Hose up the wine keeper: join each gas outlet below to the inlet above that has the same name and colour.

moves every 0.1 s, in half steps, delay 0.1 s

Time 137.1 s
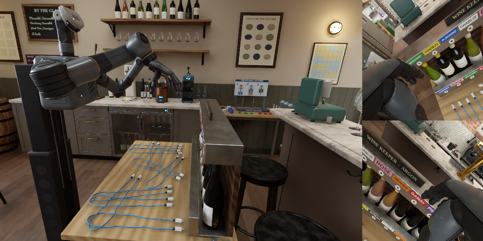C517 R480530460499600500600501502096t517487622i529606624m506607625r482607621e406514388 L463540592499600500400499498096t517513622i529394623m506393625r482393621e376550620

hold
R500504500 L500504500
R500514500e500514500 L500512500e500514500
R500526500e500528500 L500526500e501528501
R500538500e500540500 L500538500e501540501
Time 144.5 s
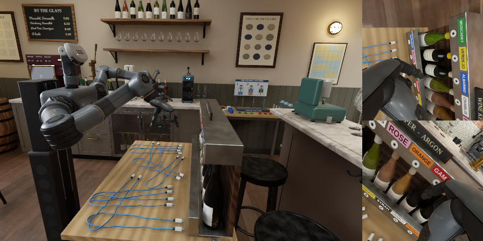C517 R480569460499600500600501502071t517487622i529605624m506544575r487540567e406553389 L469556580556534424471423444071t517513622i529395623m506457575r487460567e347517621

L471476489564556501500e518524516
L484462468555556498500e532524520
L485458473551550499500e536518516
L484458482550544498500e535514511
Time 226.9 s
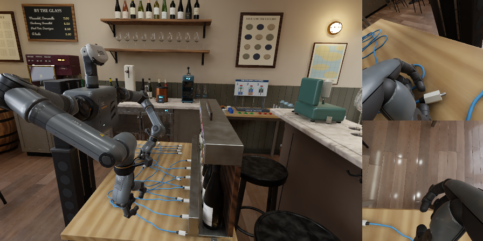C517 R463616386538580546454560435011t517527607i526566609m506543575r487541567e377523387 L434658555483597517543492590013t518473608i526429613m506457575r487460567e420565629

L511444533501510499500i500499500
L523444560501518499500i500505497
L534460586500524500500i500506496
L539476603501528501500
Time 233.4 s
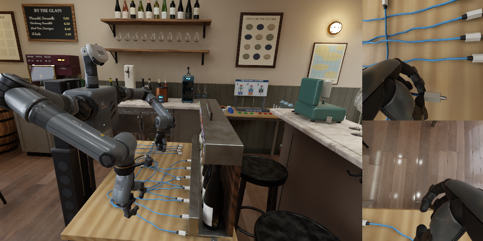C517 R463616386538580546454560435011t517527607i526566609m506543575r487541567e377523387 L477650552522578441540438433000t516458606i525441608m506455564r486457557e429559625

L576516506
L559512505
L537506504
hold
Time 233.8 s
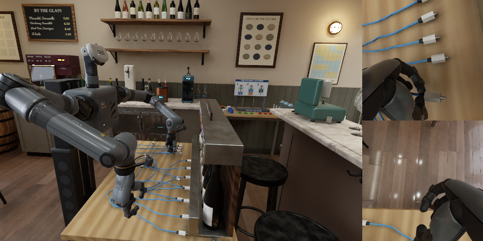C517 R463616386538580546454560435011t517527607i526566609m506543575r487541567e377523387 L489653553520577439538437433000t516458606i525441608m506455564r486457557e434564621

L501500501
hold
hold
hold
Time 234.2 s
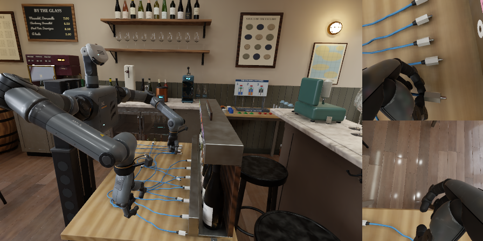C517 R463616386538580546454560435011t517527607i526566609m506543575r487541567e377523387 L490653553520577439538437433000t516458606i525441608m506455564r486457557e434564621

L521502497500496500500
L544502495497490500500
L555504492497488500500
L560504494499486499500
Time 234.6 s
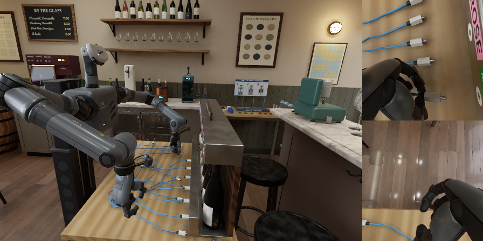C517 R463616386538580546454560435011t517527607i526566609m506543575r487541567e377523387 L498653552524576440542436436000t516458606i525441608m506455564r486457557e438566618

L548502493500488500500
L534502496499492501500
L523502498
L516500499499500499500
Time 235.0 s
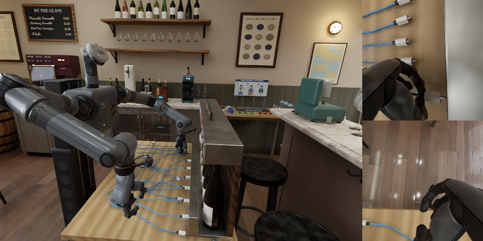C517 R463616386538580546454560435011t517527607i526566609m506543575r487541567e377523387 L507654551527576441546436439000t516458606i525441608m506455564r486457557e442569613

L513498499497504494500
L517496498496508493500
L521494497497508494500
L523494495496506496500
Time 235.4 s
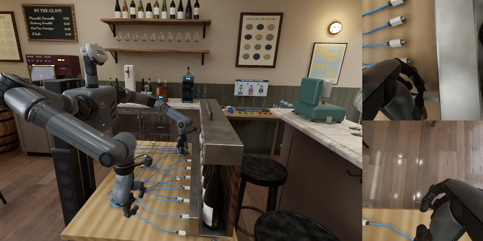C517 R463615386538580546454560435011t517527607i526566609m506543575r487541567e377523387 L508654551527574438542433438000t515457606i525441608m506455564r486457557e441569613

L526494495
L527494494
L526494492
L526494492
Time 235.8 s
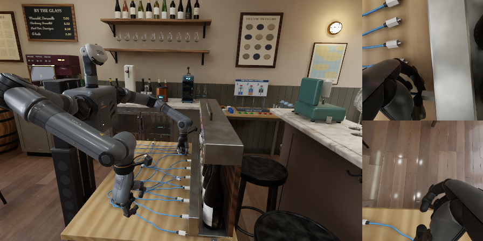C517 R463615386538580546454560435011t517527607i526566609m506543575r487541567e377523387 L510654551527573437541432439000t514455605i525439608m506455564r486457557e442570613

hold
L519494494
L516494496
L507498499
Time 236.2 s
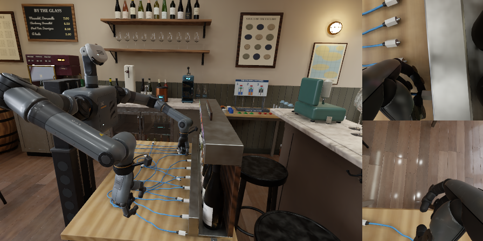C517 R463615386538580546454560435011t517527607i526566609m506543575r487541567e377523387 L510654551527573437541432439000t514455605i525439608m506455564r486457557e442570613

L499500501
Lt504498498i499509496m500500502r500501502
L501500499t503508501i500501499m500501507r500502506
R501500501 L500500500t502515502i501495500m500501507r500501507
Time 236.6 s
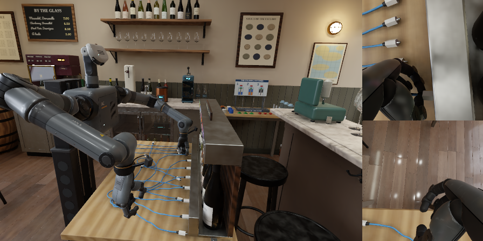C517 R463616386538580546454560435011t517527607i526566609m506543575r487541567e377523387 L509654551527573437540432439000t516460605i525440608m506456568r487459560e441569613

Lt502516503i500494501m500500506r500500507
Lt502514502i501493501m500500506r500501505
Lt501506501i500497501r500501503
Lt500501500
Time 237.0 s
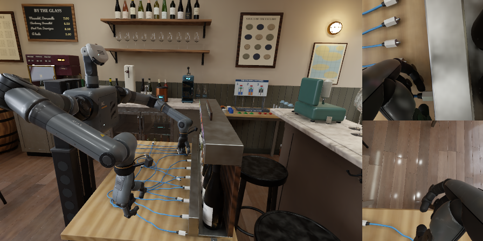C517 R464616386538580546453560435011t517527607i526566609m506543575r487541567e377523387 L510654551527573437540432439013t518475608i526433609m506456574r487460566e441569614

Lt500498500i500501500
hold
L500498503
L494488514
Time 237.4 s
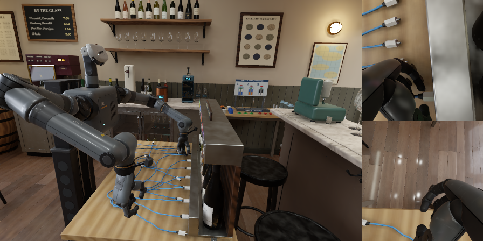C517 R464616386538580546454560435011t517527607i526566609m506543575r487541567e377523387 L509654551527573437540432439011t518473608i526434609m506456575r487460567e441569614

R499500499 L485478525
L472472543506502500500
L461472561514504501500
L457476565531506501500
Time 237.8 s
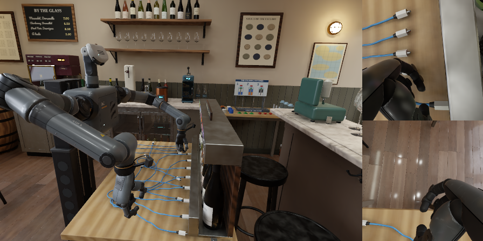C517 R463616386538580546454560435011t517527607i526566609m506543575r487541567e377523387 L502648562526577442539437433011t518473608i526434609m506456575r487460567e436563620

L458484561547508500500
L461488555557510499500
L461496552557508499500
L463512551557508499500
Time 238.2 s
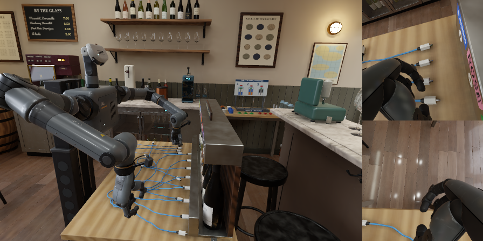C517 R463616386538580546454560435011t517527607i526566609m506543575r487541567e377523387 L495646574523593470534463413011t518473608i526434609m506456575r487460567e435557621

L467530547552508498500
L481542529538506497500
L494544511523502498500
L497530503513500499500
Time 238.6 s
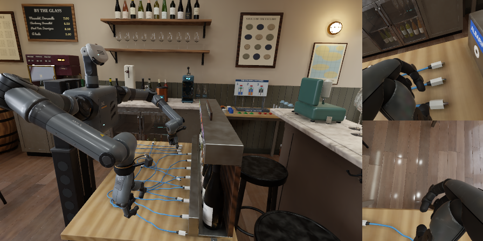C517 R463616386538580546454560435011t517527607i526566609m506543575r487541567e377523387 L490655582524597497530490405011t518473608i526434609m506456575r487460567e440561617

hold
L500500500
hold
L500502500
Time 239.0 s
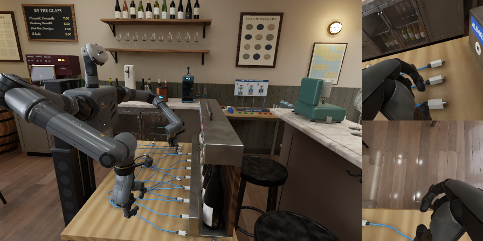C517 R463616386538580546454560435011t517527607i526566609m506543575r487541567e377523387 L490656582525597499530491405011t518473608i526434609m506456575r487460567e440562616

L500516497500502500500
L499528496t500498500i500503500
L499530496499504501500t500496500i500505500
L499526499i500505500
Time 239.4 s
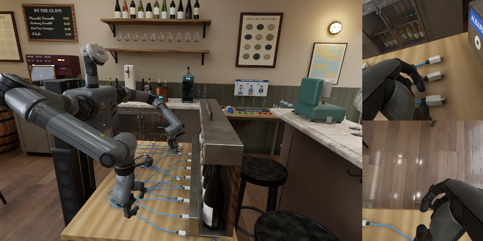C517 R463616386538580546454560435011t517527607i526566609m506543575r487541567e377523387 L490661581524597498528491404007t518471608i525438609m506456575r487460567e441564615

Lt500497500i500505500
L499506499i500505500
Lt500498500
Li500504501
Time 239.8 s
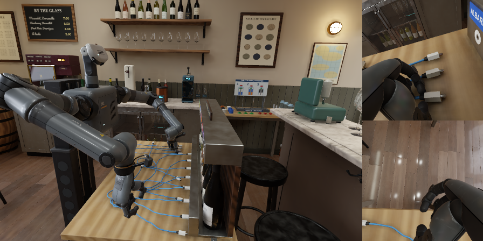C517 R463616386538580546454560435011t517527607i526566609m506543575r487541567e377523387 L489662581524597498528491404002t518469608i525443608m506456575r487460567e441565615

Lt499497500i500499501
Lt499496500
Lt499496500
Lt500496500
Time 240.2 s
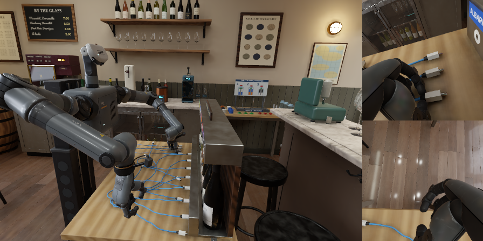C517 R463616386538580546454560435011t517527607i526566609m506543575r487541567e377523387 L490662581524597498527491404000t517465608i525443608m506456575r487460567e441565615

Lt500499499i500501499
L499504501t501495497i500506497m500500497r500500498
Lt501491495i499511494r500500497
L500502500t502489495i499511494m500500497
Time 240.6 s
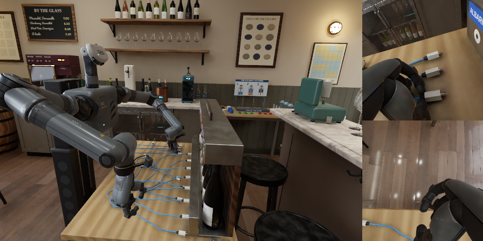C517 R463616386538580546454560435011t517527607i526566609m506543575r487541567e377523387 L489662581524597498527491404000t517464606i525445607m506456573r487460565e441565615

Lt502489495i499510495m500500497r500500497
Lm500500497r500500497
Lt502493497i500507497m500500497
Lt502492496i499508496m500500497r500500497
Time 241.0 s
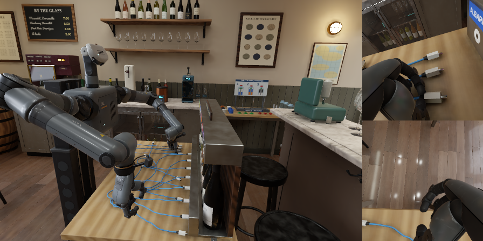C517 R463616386538580546454560435011t517527607i526566609m506543575r487541567e377523387 L489662581524597498527491404000t516463606i525445607m506456569r487460561e441565615

Lt502490496i499509496m500500497
L500498500t503489495i499510495m500500497r500499497
L500484500m500500497
L500472500496500501500t503490496m500500497r500499498
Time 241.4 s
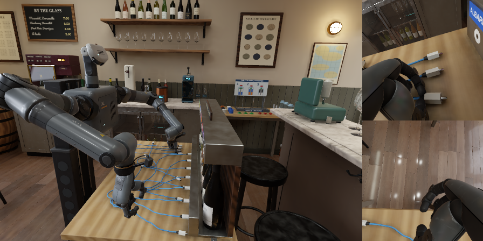C517 R463616386538580546454560435011t517527607i526566609m506543575r487541567e377523387 L489660581524597497527490404000t516463606i525446608m506456565r487459558e441564615

L500474500477498502500t502494498i499506497m500499498r500499498
L501482501459496506500t502495498i499505498
L501488501449494507500t503494498m500499499r500499499
L503492503446494506500
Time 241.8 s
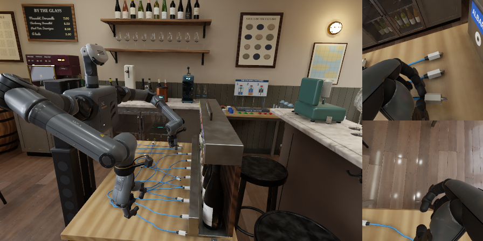C517 R463616386538580546454560435011t517527607i526566609m506543575r487541567e377523387 L489656580521594474531468411000t516463607i525445609m506455564r487458556e434559622

L504492502446494506500t503492496i500507496r500499500
R500500500 L506490497450494505500t502490495i499508495
L514486495462494503500t503489495i499510495
L519486494472496502500t503488495i499511494
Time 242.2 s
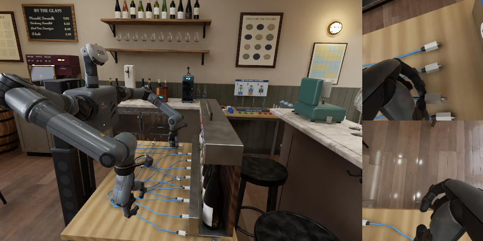C517 R463616386538580546454560435011t517527607i526566609m506543575r487541567e377523387 L492653578520579442537439430000t516463607i525446609m506455563r486457556e426557627

L513490493t503490495i499509495
Lt503491496
Lt503494497i500506497
hold
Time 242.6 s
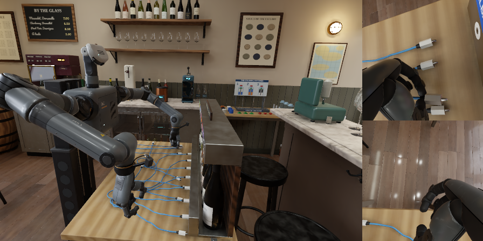C517 R463616386538580546454560435011t517527607i526566609m506543575r487541567e377523387 L493652577520577439538437432000t515463607i525446609m506455563r486457556e425558628

hold
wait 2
L499502501
hold
hold
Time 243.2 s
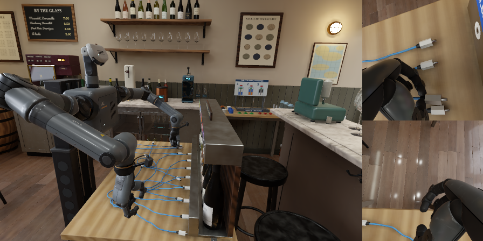C517 R463616386538580546454560435011t517527607i526566609m506543575r487541567e377523387 L493653577520577439538437432000t515463607i525446609m506455563r486457556e425558628

hold
L520502498499498501500
L543504496499494501500e526514484
L553506495499492501500e538518476
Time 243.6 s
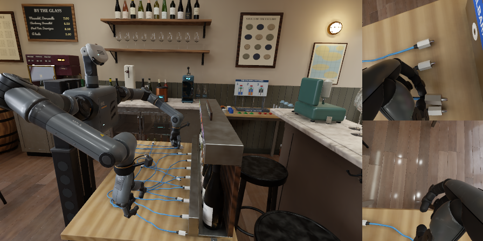C517 R463616386538580546454560435011t517527607i526566609m506543575r487541567e377523387 L497653577521577439539437433000t515463607i525446609m506455563r486457556e428559626

L555508495499494501500t503492496i500507496
L545506496499496501500t503493497
L533502497499496501500t503491496
L521500499t503490495i499509495
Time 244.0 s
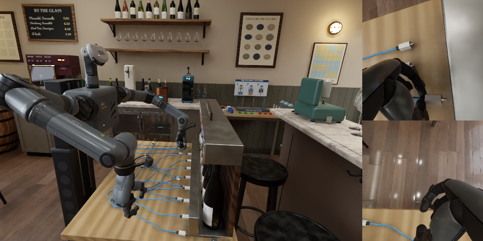C517 R463616386538580546454560435011t517527607i526566609m506543575r487541567e377523387 L507654576522576439543436436000t515463607i525446609m506455563r486457556e434563621

L516500499499498499500t503494497i500506497
L514498498497498494500
L517496498495498491500t503493497
L521496497495498491500t503492496i499508495
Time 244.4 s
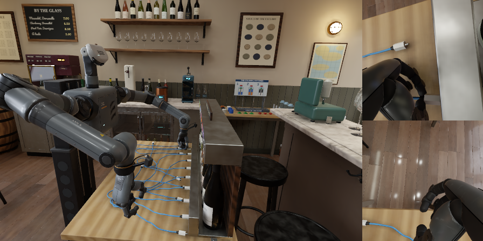C517 R463616386538580546454560435011t517527607i526566609m506543575r487541567e377523387 L509654576524574438542434438000t515463607i525445609m506455563r486457556e435564621

L526496495t503491496i499509495
L527494494t504490496i499511494
L530492491t505490496i499513493
R503502497 L529492490t506490495i499514491
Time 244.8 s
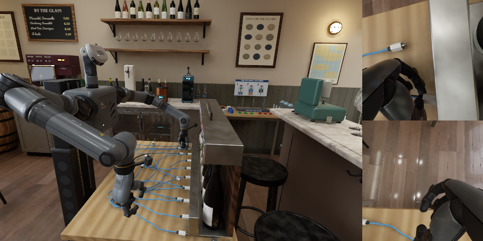C517 R463615386538580546454560435011t517527607i526566609m506543575r487541567e377523387 L511654576526574437542433439000t513459606i525443610m506455563r486457556e435565620

L526492490i499515491
R503504497 L526492490499502496500
hold
hold
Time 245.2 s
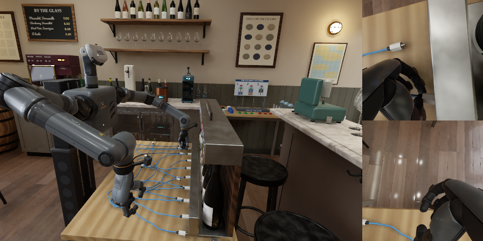C517 R463615386538580546454560435011t517527607i526566609m506543575r487541567e377523387 L511654576526573437542433439000t513458605i525443610m506455563r486457556e435565620

L520492489
L513490488
R507504499 L513490488
L516492491
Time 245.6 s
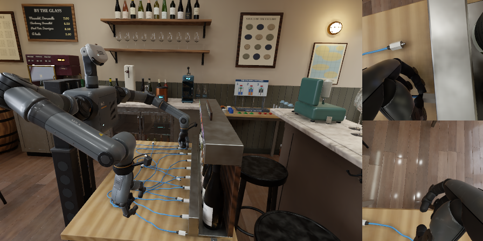C517 R463616386538580546454560435011t517527607i526566609m506543575r487541567e377523387 L511654575526573437541433439000t515459606i525443610m506455563r486457556e435565620

L520492492
R503500500 L523492492
L523492492
R507502499
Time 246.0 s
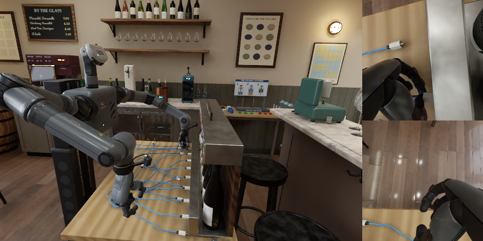C517 R463615386539580546454560435011t517527607i526566609m506543575r487541567e377523387 L511654575526573437542433439000t515459606i525443610m506455563r486457556e436565620

hold
R504504499 L522494491
hold
L514496495
L500498500
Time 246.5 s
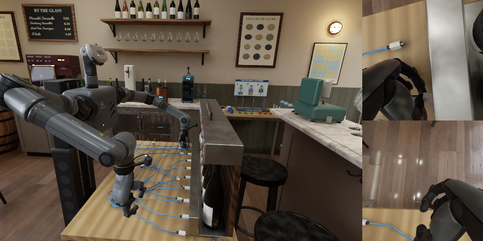C517 R463615386539580546454560435011t517527607i526566609m506543575r487541567e377524387 L511654575526573437542433439000t515459606i525443610m506455563r486457556e436565620

L496500501t504493497i499513493m500500501r500501501
R501500499 L497500500t503502499i500504496m500501505r500501505
Lt502510502i501494499m500500508r500502507
R501500501 L499500499500500500500t502513503i501491500m500501510
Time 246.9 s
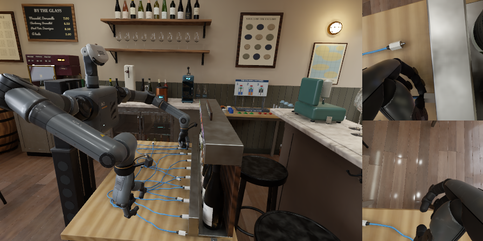C517 R463616386538580546453560435011t517527607i526566609m506543575r487541567e377523387 L511654575526573437540432439000t516463606i525442608m506456568r487458561e435564621

L500500500t501513503i501490500r500501505
Lt501508500i501495500r500501504
L499500501t500502499i500499500
Lt500499499
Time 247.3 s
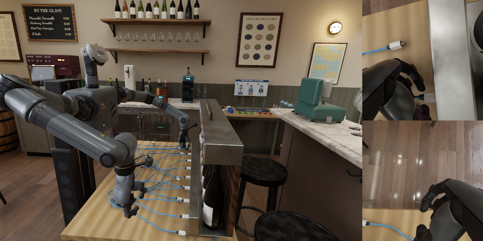C517 R464616386538580546453560435011t517527607i526566609m506543575r487541567e377524387 L511654575526573437541432439013t517475608i526434609m506456574r487460566e434564621

Lt500498500
hold
L495492507
R499500499 L489480518
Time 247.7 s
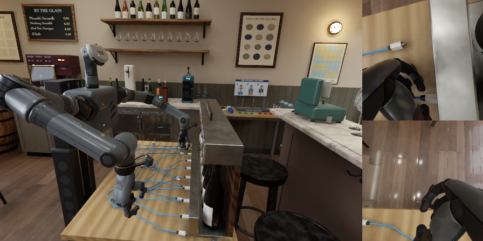C517 R464616386538580546454560435011t517527607i526566609m506543575r487541567e377524387 L510654576527573437541432439011t517473608i526434609m506456574r487460567e434564622

R496498498 L471466527503500500500
L449458533508502500500
L434458537524502499500
L428464540542502502500
